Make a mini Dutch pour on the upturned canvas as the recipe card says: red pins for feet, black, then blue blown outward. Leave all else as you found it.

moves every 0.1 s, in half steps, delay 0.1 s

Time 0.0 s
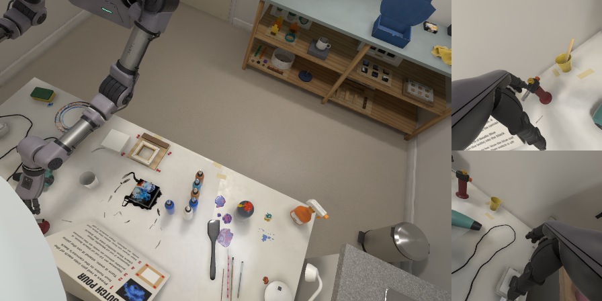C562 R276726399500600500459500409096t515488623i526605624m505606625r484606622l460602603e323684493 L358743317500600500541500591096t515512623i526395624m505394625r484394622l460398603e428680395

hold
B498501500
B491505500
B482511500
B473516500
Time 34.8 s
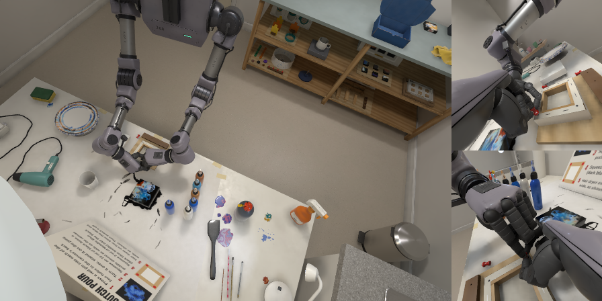C562 R444782372560569541543515411001t515533609i522555610m505544564r488542557l472540552e421724449 L445775372457590502590543496000t521456580i521450625m505456574r489460566l473462560e505734445

R502502501t501503499i500498499 L505514503
Rt501500500i500500501m500500499 L505516503i500504499
Rt500499500i500501500 L507518504
R502500501t500499500 L507518504
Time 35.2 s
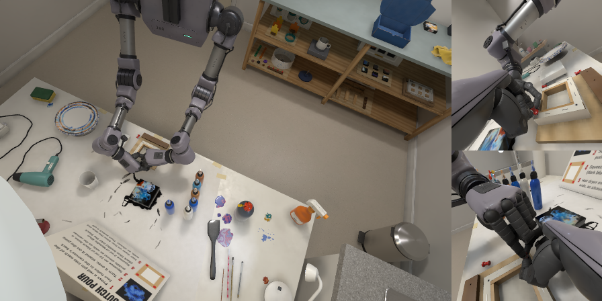C562 R444782372560569541543515411002t515533609i522555610m505544563r488542557l472540552e421724449 L445776372457590502590543496000t521456580i521449626m505456574r489460566l473462560e505735445

Rt500498500i500502500 Li499508497
Ri500502500 Li499509497
Rt500495500i500505500m500500501
Rt501494500i501508500m500499505r500499504l500498503 Li499510496
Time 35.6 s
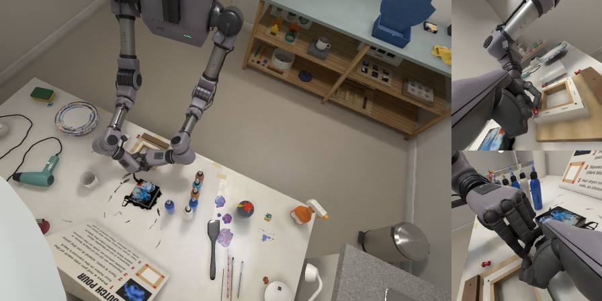C562 R444782372560569541543515411006t515530609i522558610m505544563r488542557l472540552e421724449 L445776372456590502590544496000t521456580i521451625m505456574r489460566l473462560e505735445

Rt500497499m500500506r500499505l501498505
Rt500500499m500500506r500499506l500498505
R501502503m500500506r500499505l500499504 L503512504
hold
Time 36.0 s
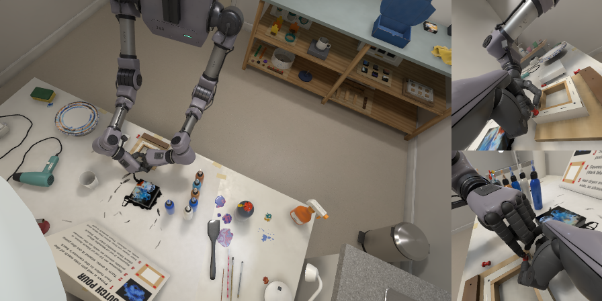C562 R444782372560569541543515411012t515528608i522565610m505544571r489541564l473538558e421724449 L445776372457590502590543496000t521456580i520455624m505456574r489460566l473462560e505735445

hold
Rm500500501r500500501l500500501
hold
hold
L503516504
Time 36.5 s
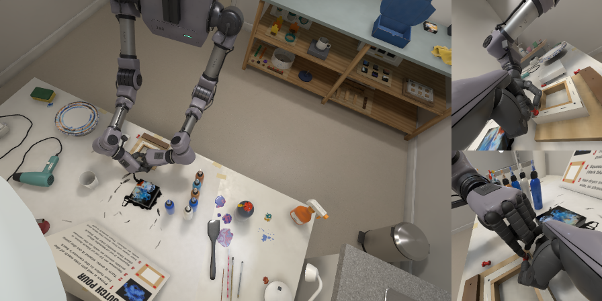C562 R444783372560569541543515411011t515528608i522565610m505543574r489540566l473537559e421724449 L445776372457590502590543496000t521456580i520455624m505456574r489460566l473462560e505735445

L502518505
L504522506i500504499
L504524506
R503500504 Li500504499
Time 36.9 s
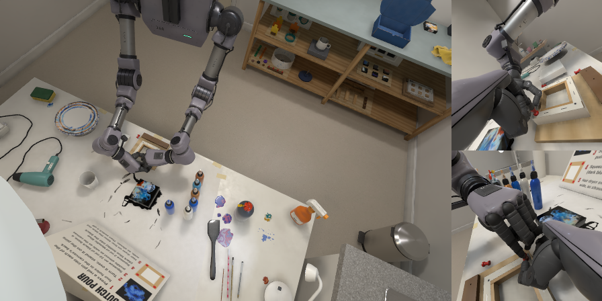C562 R444782372560569541543515411011t515528608i522565610m505543574r489540566l473537559e421724449 L445777372456590502590544496000t521456580i520453625m505456574r489460566l473462560e505735445

hold
hold
hold
R499496502t500499500i500502500 L502520505
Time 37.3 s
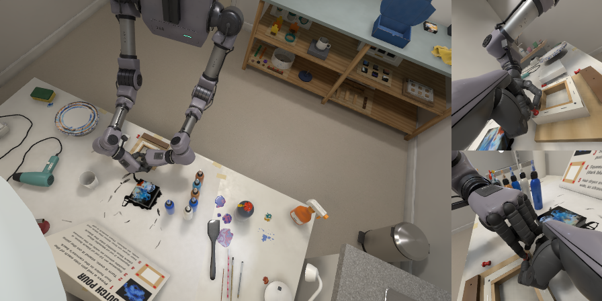C562 R444782372560569541543515411011t515528608i522565610m505543574r489540566l473537559e421724449 L445777372456590502590544496000t521456580i520454624m505456574r489460566l473462560e505735445

R496490500t500497500i500503500 L500514504
R489478499 L498502504
R484466501499504502500 L499486502i500503499
R467464513499510511500 L513468502499496497500
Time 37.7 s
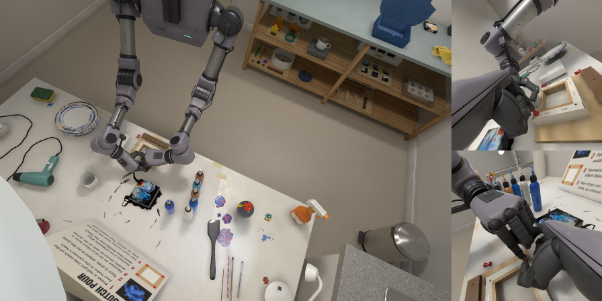C562 R442778372560569540542515410015t515525608i523568610m505543574r489540566l473537559e421726451 L444776372457590502590543496000t521456580i520456623m505456574r489460566l473462560e504735445

R449470531502518519500 L531456500498490499500
R433480550503524526500 L559462502501482498500i500498501
R421492561502530532500 L581466504501478498500
R416496566503532535500 L593470506501476498500i500498501
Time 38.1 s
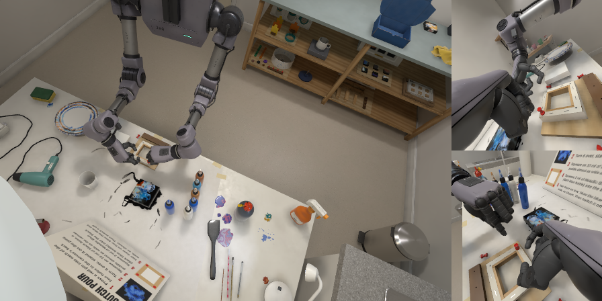C562 R428773381552580530521522405016t515525608i523568610m505543574r489540566l473537559e423735465 L456767372459591497591541507000t521456580i520455624m505456574r489460566l473462560e512739451

R413498569504534538500 L598472504501472498500i500498501
R414498567504534538500 L599472502501472498500
R416498566502532537500 L597474503501474498500
R412498566502534537500 L599472502501472498500
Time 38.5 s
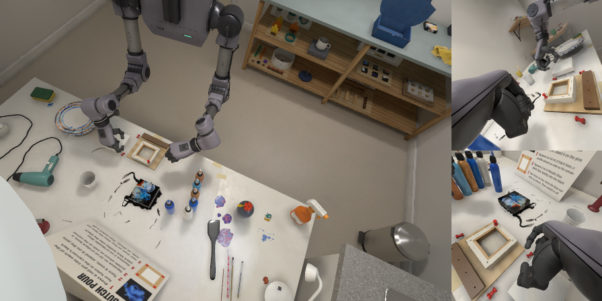C562 R408772395535592520489525404016t515525608i523568610m505543574r489540566l473537559e425741481 L478760372462592489588540526000t521456580i520453624m505456574r489460566l473462560e531742459

R415500565504534538500 L597474503501472498500
R415500565504534538500 L592474503501474498500
R415498563504534538500 L584476501501476498500
R415500563503532539500 L562482501501482498500
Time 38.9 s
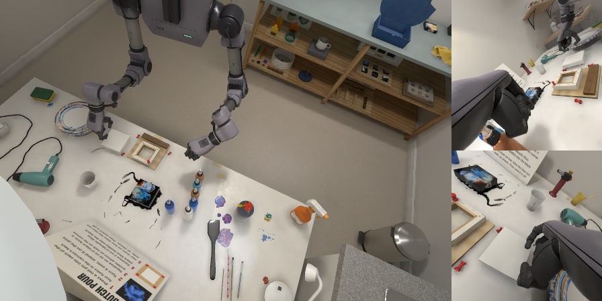C562 R389772409514598515459520411016t515525608i523568610m505543574r489540566l473537559e424743494 L498754373466592483582538543000t521456580i520453624m505456574r489460566l473462560e555739465

R412500566503534539500 L539490501500488500500
R413500564504534538500 L516496499
R412500561503534539500
R416500557502532537500 L500500500
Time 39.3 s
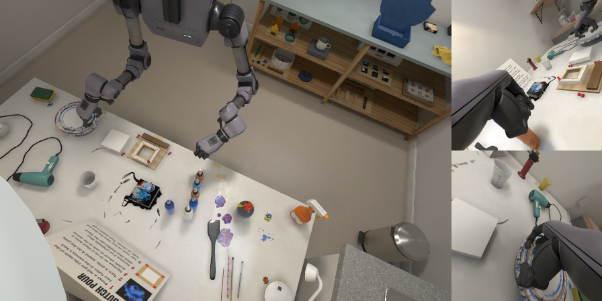C562 R369771424490598516433506426016t515525608i523568610m505543574r489540566l473537559e421744506 L503753372467592481579538548000t521456580i520453624m505456574r489460566l473462560e563736466

R424502554503528535500
R443502543503522526500
R463502526502516519500
R480502513 L499500497
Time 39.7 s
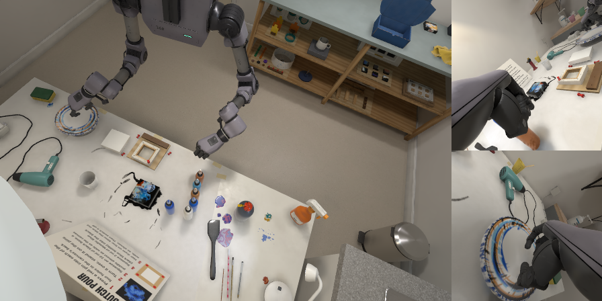C562 R356771433474594521422492438016t515525608i523568610m505543574r489540566l473537559e415744513 L503753373467592481579538548000t521456580i520453624m505456574r489460566l473462560e563736467

hold
hold
hold
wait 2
R499500497
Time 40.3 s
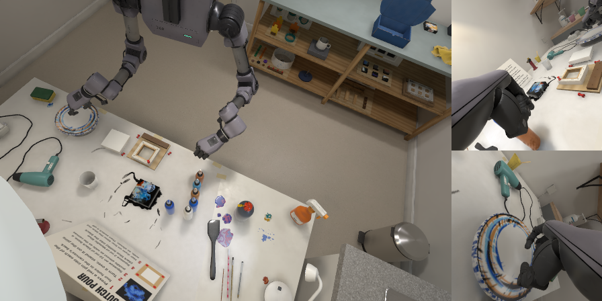C562 R355771434473594521421492439016t515525608i523568610m505543574r489540566l473537559e415744513 L503753373467592481579538548000t521456580i520453624m505456574r489460566l473462560e563736466

hold
hold
hold
B500501501
B500507505
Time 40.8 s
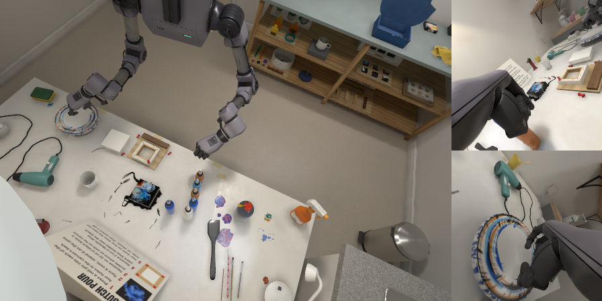C562 R355771433473594521422492439016t515525608i523568610m505543574r489540566l473537559e415744513 L504753373467592481579538548000t521456580i520453624m505456574r489460566l473462560e563736467

R500502500 B499517514
B498529524
B498540534
B497549541
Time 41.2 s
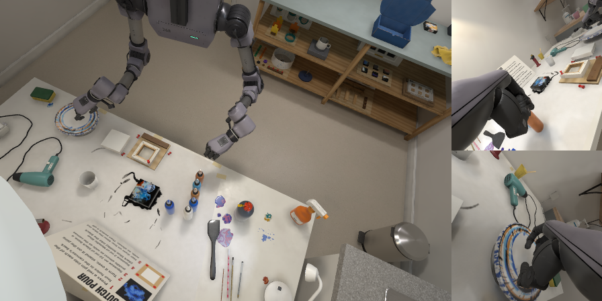C562 R370772424472594520426492434016t515525608i523568610m505543574r489540566l473537559e425744507 L523753373469592479576538553000t521456580i520453624m505456574r489460566l473462560e576736470

B496558548
B495561550
B495564553
B495562552
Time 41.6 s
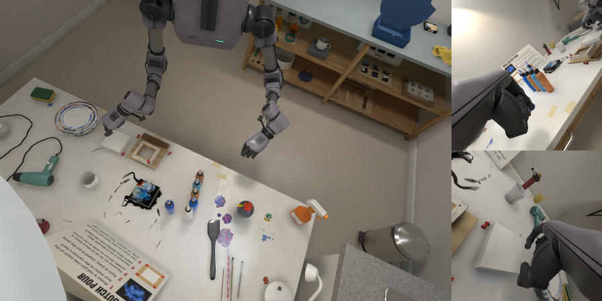C562 R410772405469594515437492423016t515525608i523568610m505543574r489540566l473537559e451744495 L569753377472592474567538564000t521456580i520453624m505456574r489460566l473462560e606736482

B495561552
R502500501 B496555547
B496550542
B497541534
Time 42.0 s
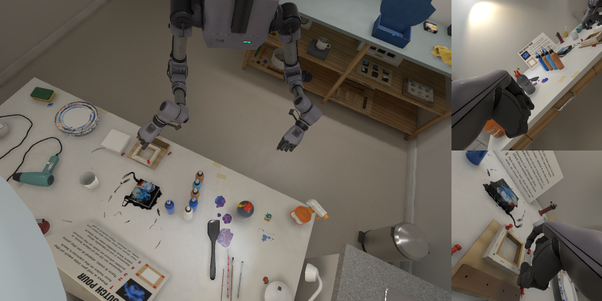C562 R450772392467594511449492415016t515525608i523568610m505543574r489540566l473537559e477744488 L611753389476592470557538573000t521456580i520453624m505456574r489460566l473462560e632736498

B498530525
B499517515
B500506506
hold
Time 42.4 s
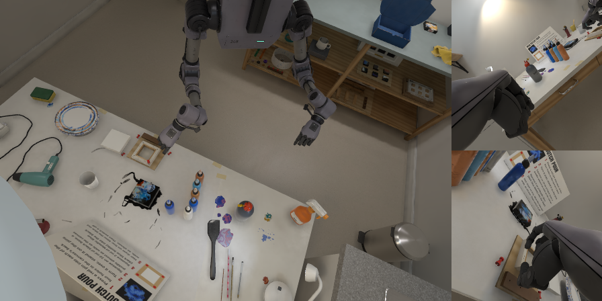C562 R465772390467594509453492412016t515525608i523568610m505543574r489540566l473537559e487744486 L625753395478592469553538576000t521456580i520453624m505456574r489460566l473462560e641736505

hold
hold
hold
R504510502
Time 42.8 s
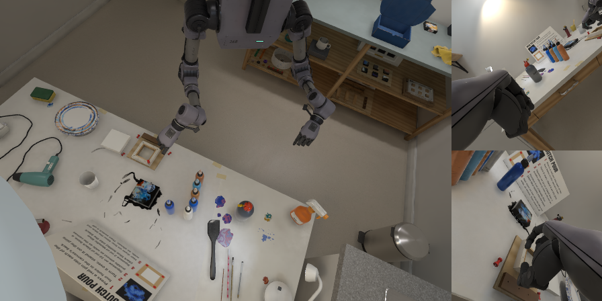C562 R464772389467594509453492412016t515525608i523568610m505543574r489540566l473537559e486744486 L624753394478593469553538576000t521456580i520453624m505456574r489460566l473462560e641736504

R504522500
R508534502
R510540503
R508534502
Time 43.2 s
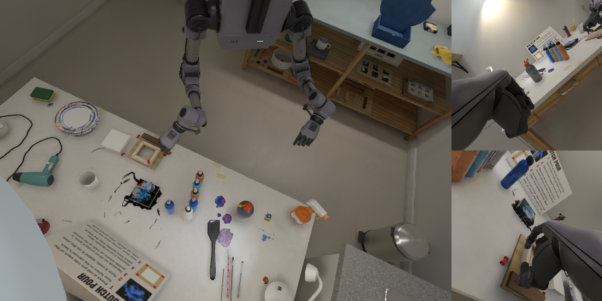C562 R465778390467594509453492412016t515525608i523568610m505543574r489540566l473537559e489744488 L625753394478593469553538576000t521456580i520453624m505456574r489460566l473462560e641736504

R505526503
R504514502
hold
hold
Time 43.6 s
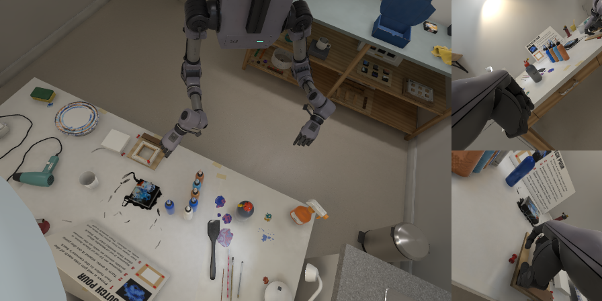C562 R466782390467594509453492412016t515525608i523568610m505543574r489540566l473537559e490744488 L625753394478592469553538576000t521456580i520453624m505456574r489460566l473462560e641736504

hold
hold
hold
R497500501
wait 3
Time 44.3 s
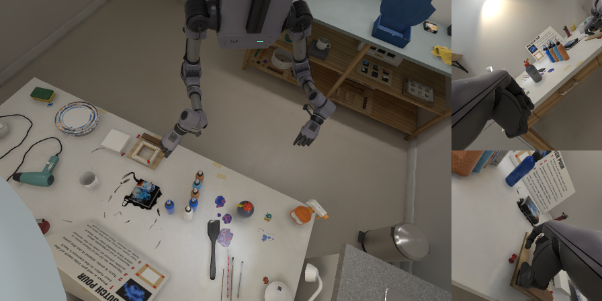C562 R466782390467594509453492412016t515525608i523568610m505543574r489540566l473537559e489744488 L624753394478592469553538576000t521456580i520453624m505456574r489460566l473462560e641736504

R500506500
R498516499
R498526499
R501530498
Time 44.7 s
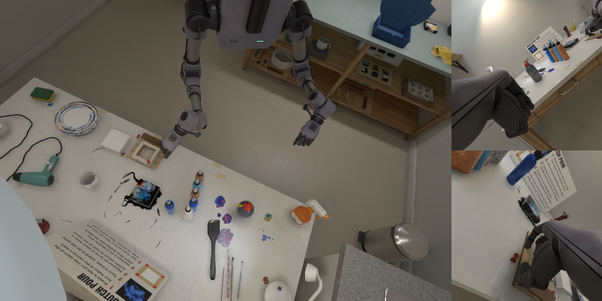C562 R466785390467594509453492412016t515525608i523568610m505543574r489540566l473537559e489744489 L624753394478593469553538576000t521456580i520453624m505456574r489460566l473462560e641736504

R501530498
R501526498
R500518500
R500510500
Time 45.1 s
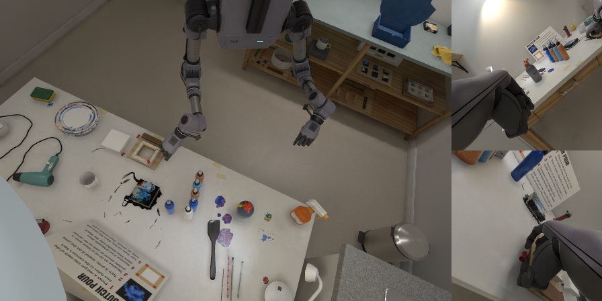C562 R466790390467594509453492412016t515525608i523568610m505543574r489540566l473537559e489744488 L625753394478593469553538576000t521456580i520453624m505456574r489460566l473462560e641736504

hold
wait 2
R500502500
R500506500
R500510500
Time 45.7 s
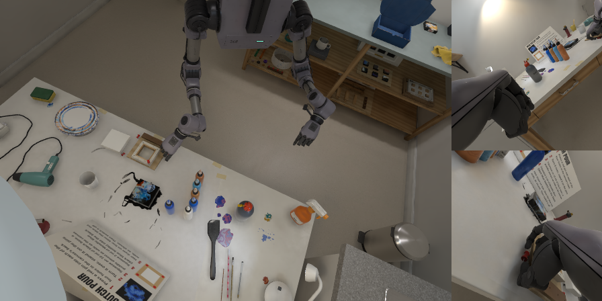C562 R466791390467594509453492412016t515525608i523568610m505543574r489540566l473537559e489744488 L624753394478592469553538576000t521456580i520453624m505456574r489460566l473462560e641736504

R500500500
R499498502t501500501
hold
hold
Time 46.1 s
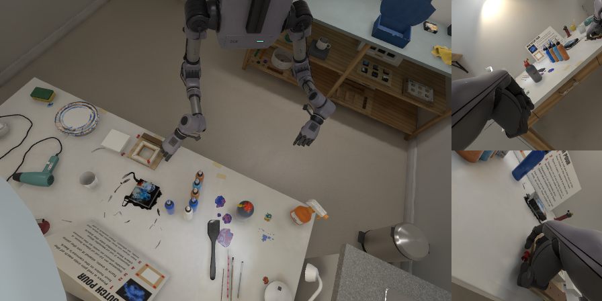C562 R466791390467594509453492412015t516525608i523568610m505543574r489540566l473537559e489744488 L625753394478593469553538576000t521456580i520453624m505456574r489460566l473462560e641736504

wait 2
Rt500501500i500498500
Rt500505500i500495500
R500500500500502500500i500495500
Ri500495500
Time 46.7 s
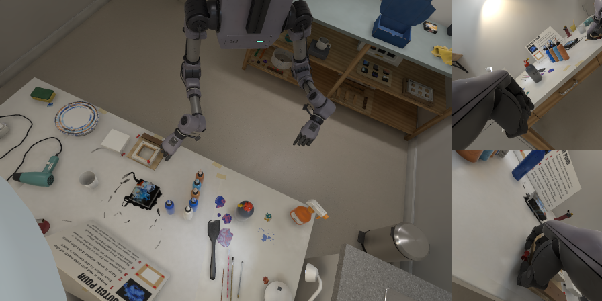C562 R466791390467594509453492412011t516528608i522564610m505543574r489540566l473537559e489744488 L625753394478592469553538576000t521456580i520453624m505456574r489460566l473462560e641736504

R500500500i500495500
R500502500t500497499i500499499
Rt500500499i500498498m500500499r500500499l500500499
Rt501504498i500496497m500500497r500500497l500500497
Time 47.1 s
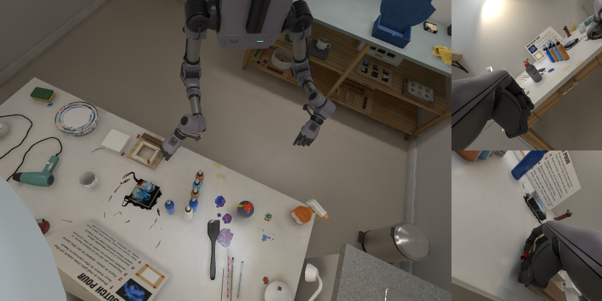C562 R466791390467594509452492412010t516528608i522561610m505543574r489540566l473537559e489744488 L624753394478592469553538576000t521456580i520453624m505456574r489460566l473462560e641736504

R500502500t501506498i500494497
Ri500495498m500500497r500500497l500500497
R500502500t501506499i500494499m500500497r500500497l500500498
Rm500500497l500500498
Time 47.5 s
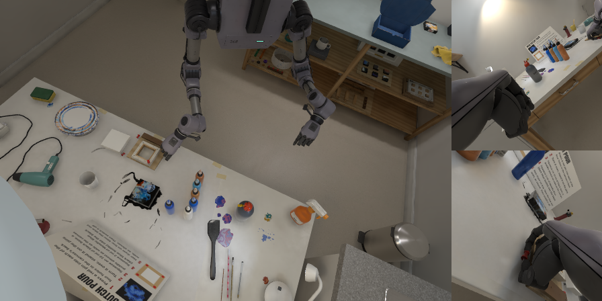C562 R466792390467594509452492412007t515529607i522559608m505544570r489540562l473537556e489744488 L625753394478592469553538576000t521456580i520453624m505456574r489460566l473462560e641736504

Rt501506499i500494498m500500497r500500497l500500498
Rt501507498i500494497m500500497l500501498
Rm500500497r500501497l500501498
hold
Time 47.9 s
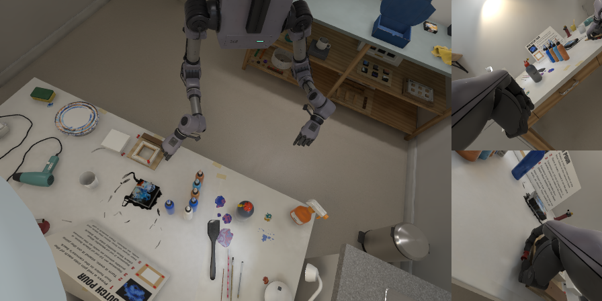C562 R466791390467594509452492412007t515530608i522559609m505544566r489540559l473538553e489744488 L625753394478592469553538576000t521456580i520453624m505456574r489460566l473462560e641736504

Rm500501497r500501498l500501498
hold
hold
R500498500r500501499l500501499
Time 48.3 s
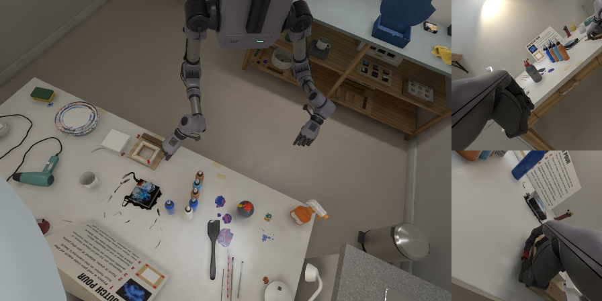C562 R466791390467594509452492412007t515530608i522559609m505545563r488542557l472539551e489744488 L624753394478592469553538576000t521456580i520453624m505456574r489460566l473462560e641736504

R499496502
R499486502500498500500
R500476500500496500500
R503470495500488500500
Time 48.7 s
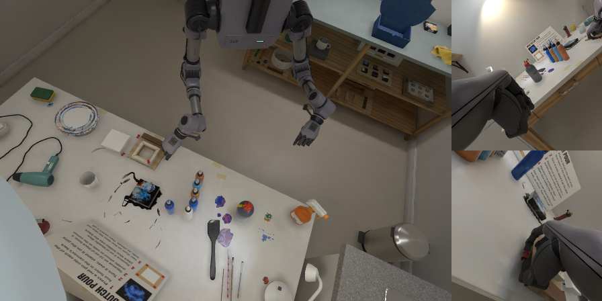C562 R466789390467594509453492412007t515530608i522559609m505545563r488543556l472540550e489744489 L625753394478592469553538576000t521456580i520453624m505456574r489460566l473462560e641736504

R506472492500476500500
R507482490500462500500
R508494488500452500500
R511500487500446500500
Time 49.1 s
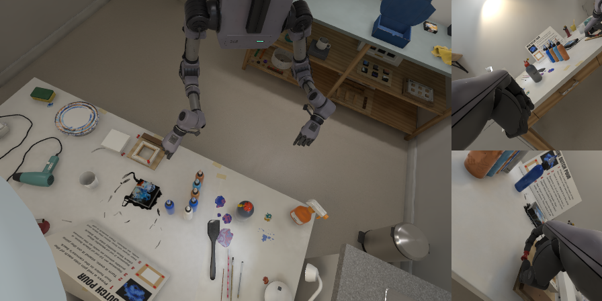C562 R467785388466594502473492404007t515530608i522559609m505545563r488543556l472540550e484743492 L625753394478592469553538576000t521456580i520453624m505456574r489460566l473462560e641736504

R512502486501444498500
R510504485501444498500
R508502484498444499500
R510502485498444499500
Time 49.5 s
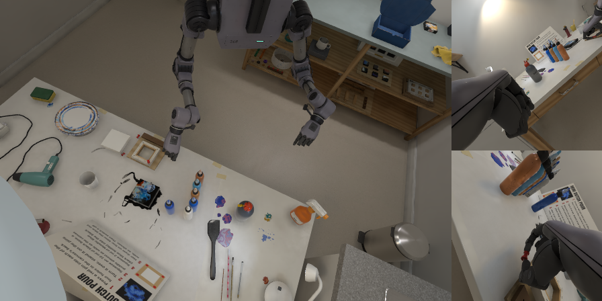C562 R470785384468594488515492401007t515530608i522559609m505545563r488543556l472540550e473741494 L625753394478592469553538576000t521456580i520453624m505456574r489460566l473462560e641736504

R510502485501444498500
R511504483501442498500
R508502484501444498500
R508502484501444498500
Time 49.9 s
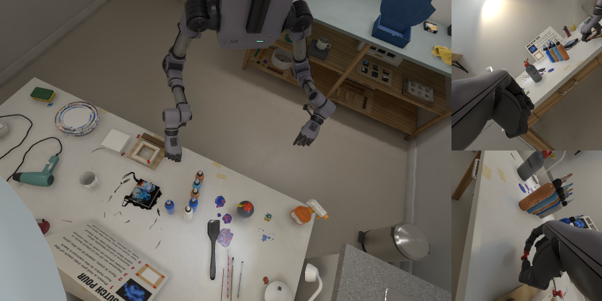C562 R472786380476594476555493416007t515530608i522559609m505545563r488543556l472540550e460737490 L625753394478592469553538576000t521456580i520453624m505456574r489460566l473462560e641736504

R508502484501444498500
R508504484501444498500
R506504483501448498500
R507508486501456498500
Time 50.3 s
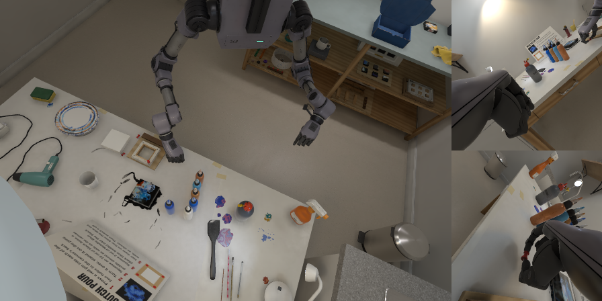C562 R474787376487594468584493446007t515530608i522559609m505545563r488543556l472540550e450732481 L624753394478592469553538576000t521456580i520453624m505456574r489460566l473462560e641736504

R505512489501466498500
R503516495501480498500
R501518498
R502518501
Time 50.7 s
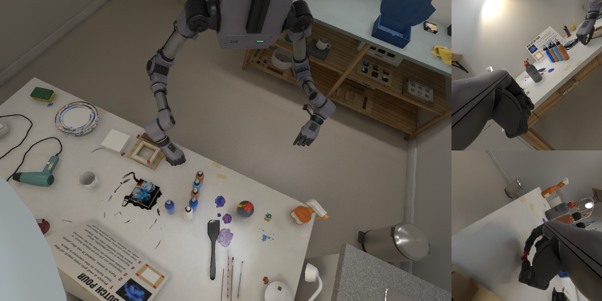C562 R475789374495594466593492465007t515530608i522559609m505545563r488543556l472540550e449731476 L624753394478592469553538576000t521456580i520453624m505456574r489460566l473462560e641736504

R500512500
R500504500
hold
hold
